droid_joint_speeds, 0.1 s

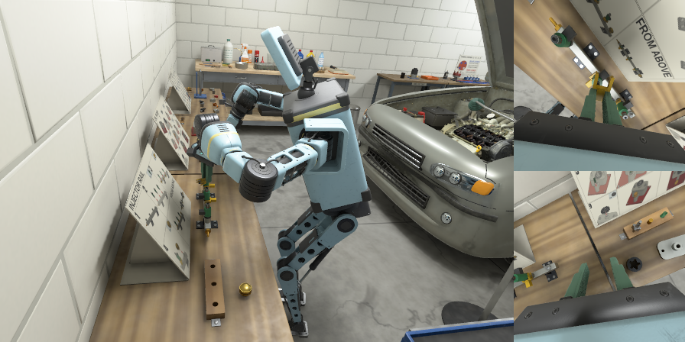R joints 116 25 -80 124 -113 101 93, 452 -62 196, 50 1 -87, 2 -100 0, 40. L joints 108 60 -72 115 -87 103 107, 443 297 166, 0 0 -100, 79 -62 0, 13. Torso joints 431. Base. Camera 224 1304 729, 3 -89 -45, -99 -8 8

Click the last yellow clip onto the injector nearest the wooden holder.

[0.00, 0.00, 0.00, 0.00, 0.00, 0.00, 0.00, 0.64, -0.26, 0.84, 0.09, 0.61, 0.03, -0.20, -1.25, 1.00, 0.000, 0.000, 0.000, 0.00]
